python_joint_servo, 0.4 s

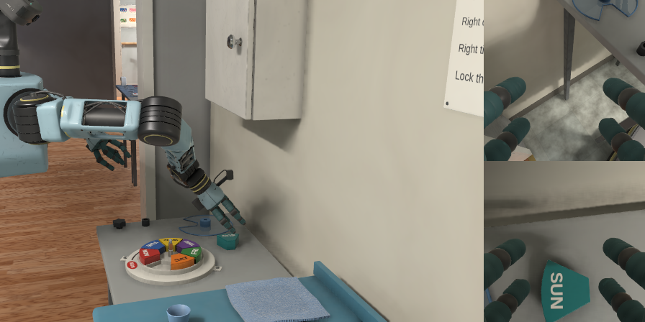R joints 96 42 -127 102 -141 58 16, 582 -245 931, 62 -21 -76, -33 -95 0, 58, tips 19 -37 131, 19 37 131, -19 37 131, -19 -37 131. L joints 17 102 -47 127 129 -15 33, 429 267 1002, 52 -57 -64, -74 -67 0, 58, tips 19 37 131, 19 -37 131, -19 -37 131, -19 37 131. Torso joints 771. Base. Camera -174 -1473 1490, 52 82 -26, 85 -53 3
right.servo_j([1.681, 0.729, -2.224, 1.780, -2.466, 1.013, 0.281])
right.gripper.move(0.058)
right.move_thumb(0.019, -0.037, 0.131)
right.move_index(0.019, 0.037, 0.131)
right.move_middle(-0.019, 0.037, 0.131)
right.move_ring(-0.019, -0.037, 0.131)
left.servo_j([0.300, 1.782, -0.818, 2.216, 2.255, -0.270, 0.579])
left.gripper.move(0.058)
left.move_thumb(0.019, 0.037, 0.131)
left.move_index(0.019, -0.037, 0.131)
left.move_middle(-0.019, -0.037, 0.131)
left.move_ring(-0.019, 0.037, 0.131)
torso.move(0.771)
base.move(0.000, 0.000, 0.000)

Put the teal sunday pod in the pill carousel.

right.servo_j([1.580, 0.692, -2.232, 1.702, -2.563, 0.969, 0.340])
right.gripper.move(0.063)
right.move_thumb(0.019, -0.040, 0.131)
right.move_index(0.019, 0.040, 0.131)
right.move_middle(-0.019, 0.040, 0.131)
right.move_ring(-0.019, -0.040, 0.131)
